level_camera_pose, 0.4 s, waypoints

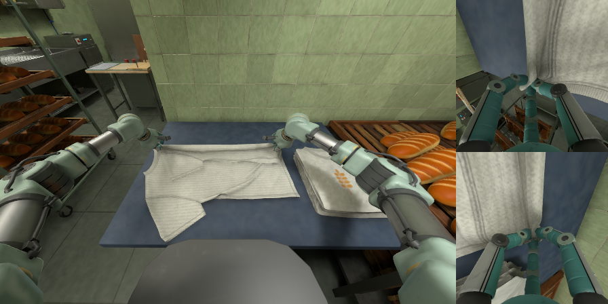R 254 505 606, 0 84 55, 47 -48 74, 3, tips 0 -9 147, 11 7 146, -5 6 148. L -356 505 606, 0 84 54, 47 48 -74, 1, tips 0 4 147, 13 -8 147, -4 -5 149. Base. Head 0 42. Camera 562, 0 67 74, 100 0 0
R564626402500584555547452574003t500500500i500500500m500500500 L411626401500584554547548426001t500500500i500500500m500500500 B500500500 E500500

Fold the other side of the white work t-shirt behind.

R564631411500585552547454575009t500517490i480488487m522485483 L411631410500586552547546425017t500481488i478513486m526516480
